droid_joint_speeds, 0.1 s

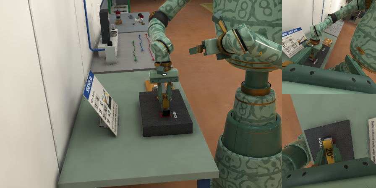R joints 42 33 -68 95 73 -88 -153, 421 -139 121, 10 14 -98, 81 -58 0, 23. L joints 30 15 -17 95 140 -125 160, 389 53 360, -35 -87 -34, -93 36 3, 110. Torso joints 429. Base. Camera 1252 797 674, -56 -73 -39, -78 62 -6

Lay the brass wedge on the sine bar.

[-0.02, -0.06, -0.01, -0.12, -0.06, 0.08, -0.08, 0.88, 0.00, 0.00, 0.00, 0.00, 0.00, 0.00, 0.00, 0.00, 0.000, 0.000, 0.000, 0.00]
